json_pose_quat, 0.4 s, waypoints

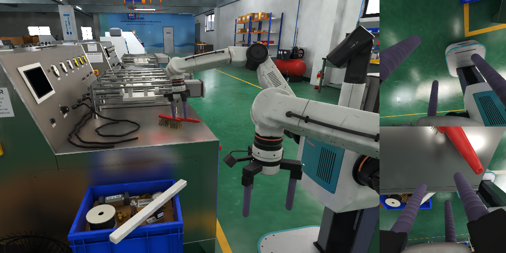R 552 -500 871, -8 10 -99, -68 -74 -2, 66. L 468 208 855, 0 0 -100, 0 -100 0, 116. Camera 752 683 1252, -19 -92 -34, -98 20 -1
{"right": {"position": [0.552, -0.500, 0.871], "rotation": [0.031, -0.930, 0.361, 0.057], "gripper": 0.066}, "left": {"position": [0.468, 0.208, 0.855], "rotation": [0.000, -1.000, 0.000, 0.001], "gripper": 0.116}}

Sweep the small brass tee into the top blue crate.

{"right": {"position": [0.508, -0.563, 0.866], "rotation": [0.028, -0.922, 0.379, 0.065]}, "left": {"position": [0.468, 0.207, 0.855], "rotation": [0.000, -1.000, 0.000, 0.000]}}
